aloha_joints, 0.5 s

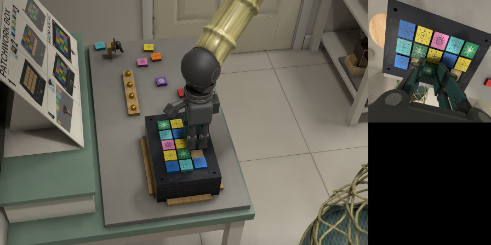R joints 135 2 47 96 -39 -58 42, 682 146 920, 0 0 -100, 32 -95 0, 30. Torso joints 487. Camera 612 1012 1916, 8 -67 -74, -99 -15 3
[2.357, 0.027, 0.828, 1.679, -0.688, -1.004, 0.731, 0.26, 0.487]

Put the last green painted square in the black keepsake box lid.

[2.357, 0.028, 0.827, 1.680, -0.688, -1.002, 0.730, 0.40, 0.487]
